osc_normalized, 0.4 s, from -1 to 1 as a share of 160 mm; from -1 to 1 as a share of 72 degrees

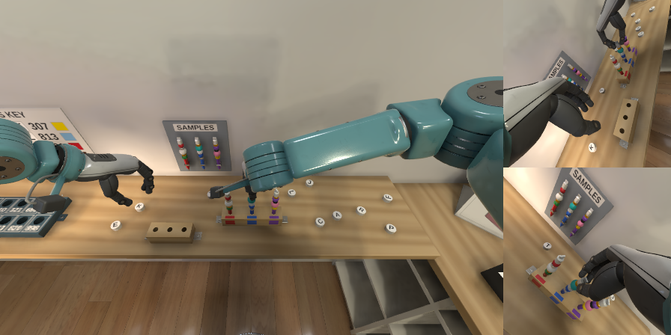R 452 0 142, 0 0 -100, 100 10 0, 10, tips 15 34 124, 24 60 125, 6 59 124. L 410 264 188, 0 0 -100, -82 58 0, 30, tips 15 -24 125, 24 -69 125, 6 -69 125. Base. Head 0 45. Camera 134 0 551, 71 0 -71, 0 -100 0

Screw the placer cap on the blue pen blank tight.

[0.004, -0.013, -0.001, -0.002, 0.001, 0.590, 0.66, 0.000, -0.009, 0.001, 0.001, 0.022, 0.000, 0.000, 0.017, 0.000, 0.000, 0.000, 0.000, 0.000, 0.000, 0.000, 0.37, 0.000, 0.000, 0.000, 0.000, 0.000, 0.000, 0.000, 0.000, 0.000, 0.000, 0.000, 0.000, 0.000, 0.000]
